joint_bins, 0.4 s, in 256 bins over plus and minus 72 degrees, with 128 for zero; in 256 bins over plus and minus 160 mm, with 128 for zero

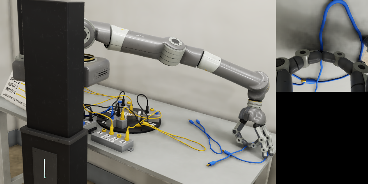R joints 49 97 -65 29 37 88 11, 371 -668 16, -15 0 -99, -35 -94 5, 0, tips 0 -12 159, 30 94 176, 0 7 162, -30 94 176. Torso joints 881. Base. Camera -1023 -729 636, 88 38 -30, 41 -91 6

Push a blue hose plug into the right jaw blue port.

133 132 127 117 126 131 131 0 128 131 126 128 129 128 128 124 125 128 128 128 128 128 128 128
